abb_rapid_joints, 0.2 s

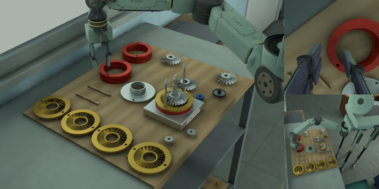R joints 31 104 -91 71 -77 93 -106, 840 56 74, 0 0 -100, -56 -83 0, 36. Torso joints 619. Base. Camera 23 911 780, 48 -65 -59, -81 -59 -1
MoveAbsJ [31.0,103.6,-91.2,71.0,-76.7,93.3,-105.7], vmax, fine, tool0;
g_MoveTo 36.0;
Set_torso [618.8];
Set_base [0.0,0.0,0.0];

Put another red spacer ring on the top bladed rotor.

MoveAbsJ [31.2,102.3,-92.0,72.0,-77.6,91.9,-105.3], vmax, fine, tool0;
